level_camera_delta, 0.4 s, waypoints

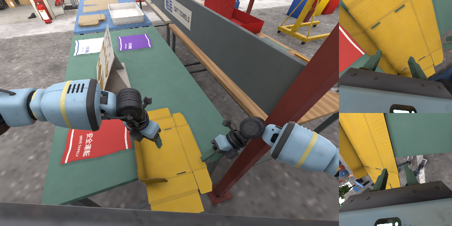R 153 569 266, -58 80 -15, 78 59 20, 44. L -73 498 305, 17 98 7, 86 -12 -49, 74. Base. Camera 1395, 0 75 67, 100 0 0

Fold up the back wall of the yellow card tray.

R498505500500499500500 L520511509508523501503 B500500500
